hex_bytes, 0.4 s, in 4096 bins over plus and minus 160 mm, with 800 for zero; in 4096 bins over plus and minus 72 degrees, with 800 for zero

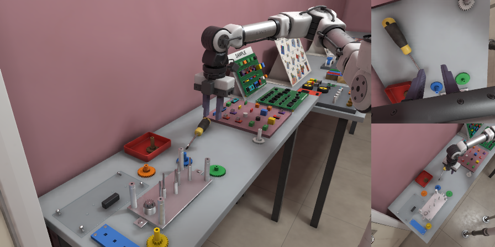R 84 359 792, 0 100 0, 81 0 -58, 32. Base. Camera 1275, 0 44 90, 100 -1 0

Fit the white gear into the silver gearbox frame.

B7AB6A804800800800B4D800800800
